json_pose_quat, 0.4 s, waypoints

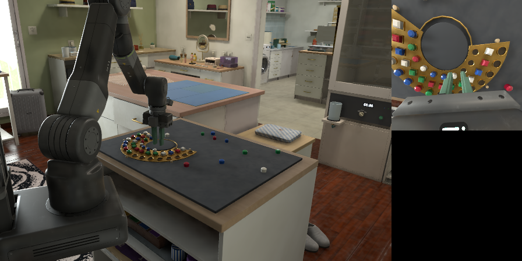R 390 329 55, 0 0 -100, 69 -72 0, 19. Base. Camera 40 -846 533, 38 86 -33, 92 -39 2
{"arm": {"position": [0.390, 0.329, 0.055], "rotation": [0.001, -0.928, -0.374, -0.002], "gripper": 0.019}, "base": [0.000, 0.000, 0.000]}

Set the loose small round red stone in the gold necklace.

{"arm": {"position": [0.541, 0.354, 0.067], "rotation": [0.001, -0.919, -0.394, 0.002], "gripper": 0.028}}
